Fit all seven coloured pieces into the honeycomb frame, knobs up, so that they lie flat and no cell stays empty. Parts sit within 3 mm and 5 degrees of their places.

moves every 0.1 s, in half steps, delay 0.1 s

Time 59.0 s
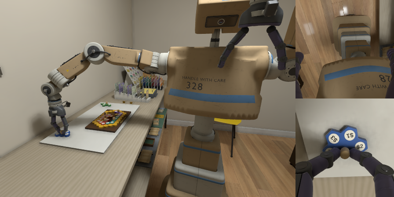C519 R381602422500600500595500469011t500486646i500514647e434504437 L570509358500600500406500535126t500575646i500426647e628446382

Rt500512494i500481491
R504488501t500513495
R505476503500502500500
R515454514500506500500t500512495
R527438527500510500500
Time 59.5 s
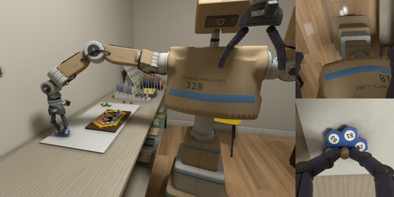C519 R381599423500600500595500468009t500487646i500512646e435503437 L570509358500600500406500535126t500575646i500426647e628446382

R547440549500516500500
R564452570500522500500
R579472587501528498500
R585490593501530498500e533458586
R586498594501532498500
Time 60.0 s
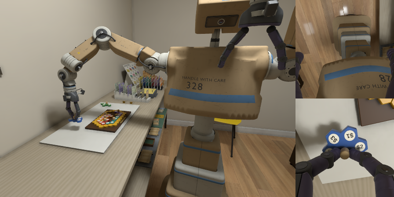C519 R396588440499600499587501450009t500487646i500512646e440486457 L570509359500600500406500535126t500575646i500426647e628446382

R586498594504532498500
R588496596504532498500
R588496596501532498500
R585498593501532498500
R581498588501530498500
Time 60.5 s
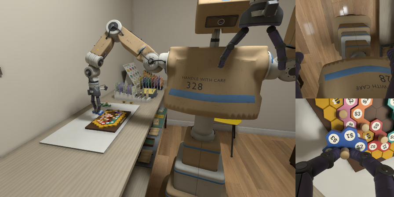C519 R419589465498600500568501427009t500487646i500512646e453475477 L570509358500600500406500535126t500575646i500426647e628446382

R568496575501524498500
R554500557501518498500
R532514535501512498500
R517526518500506500500
R507528507
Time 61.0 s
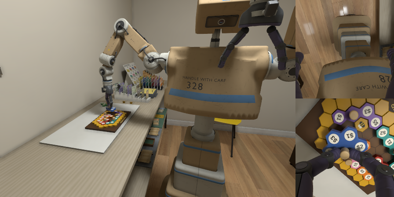C519 R433592481499600501553501415009t500487646i500512646e462473487 L570509358500600500406500535126t500575646i500426647e628446382

R503520502
R503510499
hold
hold
hold
